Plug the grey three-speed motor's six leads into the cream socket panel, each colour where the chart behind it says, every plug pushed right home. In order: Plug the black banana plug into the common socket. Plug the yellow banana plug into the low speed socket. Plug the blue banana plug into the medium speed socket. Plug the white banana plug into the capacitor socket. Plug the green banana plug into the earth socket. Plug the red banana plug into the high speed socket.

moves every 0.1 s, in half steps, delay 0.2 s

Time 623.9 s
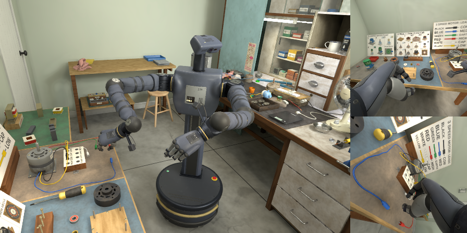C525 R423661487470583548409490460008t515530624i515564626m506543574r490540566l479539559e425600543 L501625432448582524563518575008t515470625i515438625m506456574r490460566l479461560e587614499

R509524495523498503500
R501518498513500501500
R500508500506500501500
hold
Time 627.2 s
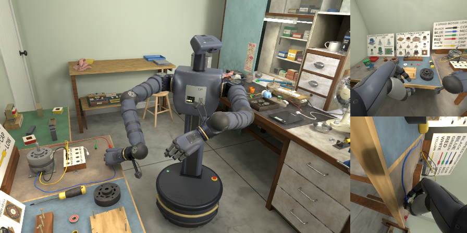C525 R428676486466559573409499459000t515536624i516558626m506544569r491540561l479540555e445611529 L501625432448582524563518575008t515470625i515438625m506456574r490460566l479461560e587614499

Rm500500497r500501497l500500498
hold
hold
R501494503496500498500t502514496i503483494m500501499r499502499l500501499
R501484503494500499500t503521492i505476490m500501499
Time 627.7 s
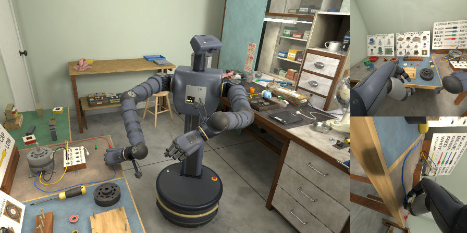C525 R428676486466559573409499459000t515536624i516558626m507544565r491541557l479540552e445611529 L501625432448582524563518575008t515470625i515438625m506456574r490460566l479461560e587614499

R497470503488502497500t502519493i503479492m500501499l500501499
R492462503483504495500t501513496i502487495m500500499r500501499e470460519
R480462506476504494500t501511496i502489496m500500499
R469466510472504494500t502511497
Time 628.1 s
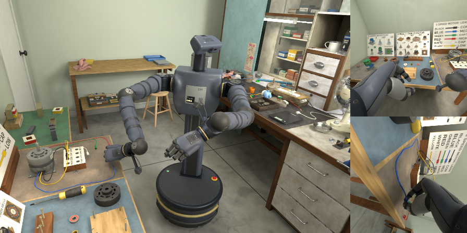C525 R428672486467564569409497460000t515536624i516557626m507545564r490542556l478541551e442608530 L501625432448582525563518575008t515470625i515438625m506456574r490460566l479461560e587614499

R462472516468506492500
R457476518467506492500
R455478517465506491500
R453480516465506491500
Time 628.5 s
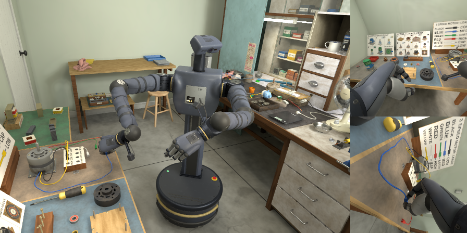C525 R421666488473580554407494464001t515535625i516557626m507545563r490543556l478542551e430600539 L501625432448582525563518575008t515470625i515438625m506456574r490460566l479461560e587614499

R453480516465506491500
R454480519467506492500e450488572
R454482519467506492500
R454482519467504492500
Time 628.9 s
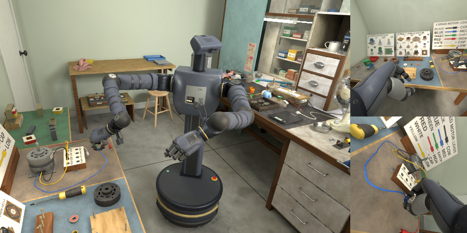C525 R411662491481593531405491470001t515535625i516557626m507545563r490543556l478542551e417597554 L501625432448582525563518575008t515470625i515438625m506456574r490460566l479461560e587614499

R454484519464504493500
R454484519464506493500
R452486518467506492500
R452486518467506492500
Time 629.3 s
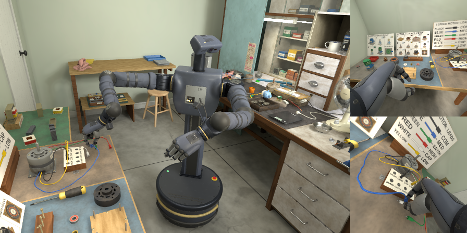C525 R401658494488599506403490476001t515535625i516557626m507545563r490543556l478542551e407597571 L501625432448582525563518575008t515470625i515438625m506456574r490460566l479461560e587614499

R454486519465506491500
R454486519465504491500
R454488519464504493500
R457490518466506493500
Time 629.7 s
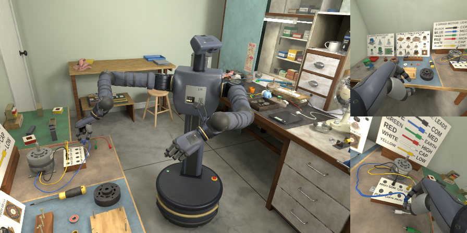C525 R391655497495598480402491483001t515535625i516557626m507545563r490543556l478542551e402601588 L501625432448582525563518575008t515470625i515438625m506456574r490460566l479461560e587614499

R465498515468506492500
R473508512471504491500
R485518509473504492500
R495524506476504494500
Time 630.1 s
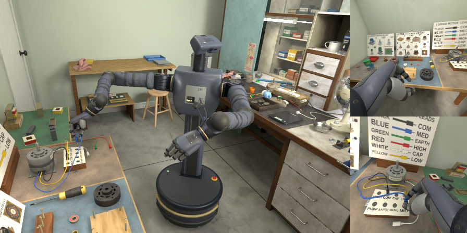C525 R382654499499590456401494489001t515535625i516557626m507545563r490543556l478542551e400606603 L501625432448582525563518575008t515470625i515438625m506456574r490460566l479461560e587614499

R498522504484502497500
R500514500490502498500
R500508500
hold
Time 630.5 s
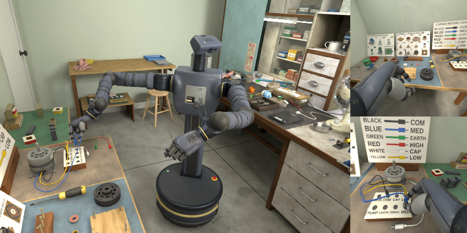C525 R381658500502582443400496492001t515535625i516557626m507545563r490543556l478542551e400608609 L501625432448582524563518575008t515470625i515438625m506456574r490460566l479461560e587614499

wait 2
R500502500
R500506500497500501500
R500510500
R500512500498500499500
